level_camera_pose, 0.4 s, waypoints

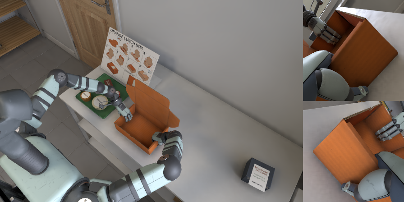R 33 1150 507, 2 100 -1, -80 2 60, 3, tips 13 32 104, 18 48 105, 3 48 104, -11 47 102. L -160 1146 664, 8 99 -8, -75 12 65, 14, tips 13 -24 105, 17 -51 106, 3 -52 104, -11 -51 102. Base. Camera 1166, 0 82 57, 100 0 0
R508788377502600499420502560003t500500500i500500500m500500500r500500500 L460787416508599492425512565014t500500500i500500500m500500500r500500500 B500500500

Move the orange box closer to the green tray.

R508788377502600499420502560000t503536476i497473484m500494498r501493497 L460787416509599491425512565048t500517500i500480500m500482501r500482500
